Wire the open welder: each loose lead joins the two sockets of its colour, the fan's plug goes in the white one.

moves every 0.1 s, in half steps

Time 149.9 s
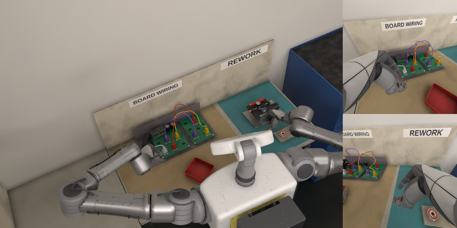C549 R570881548444582484473500596015t515528634i516572636m507547580r489543571e670844470 L442874508548584524544500410015t515471634i516427635m507453580r489456571e374800415

L495494487505500488500
L498498492502500495500
hold
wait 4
L502500499
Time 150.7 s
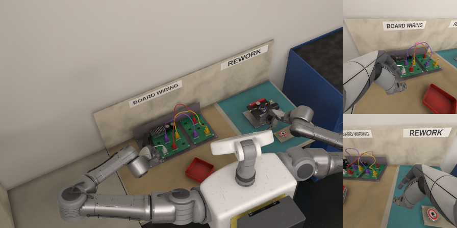C549 R570882548444582484473500596015t515528634i516572636m507547580r489543571e670844470 L442873507552582525544500410015t515471634i516427635m507453580r489456571e374799411

hold
hold
hold
hold
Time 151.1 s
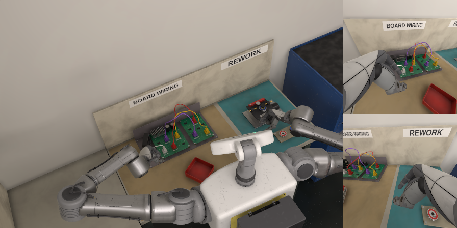C549 R570882548444582484473500596015t515528634i516572636m507547580r489543571e670844470 L442874507552582525544500410015t515471634i516427635m507453580r489456571e374799411

hold
hold
hold
hold
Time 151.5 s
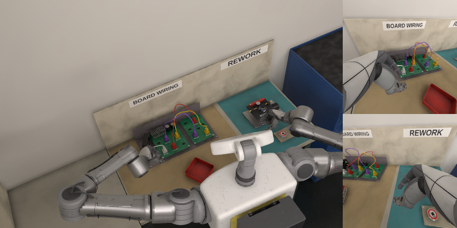C549 R570882548444582484473500596015t515528634i516572636m507547580r489543571e670844470 L442874507552582525544500410015t515471634i516427635m507453580r489456571e374799411

done
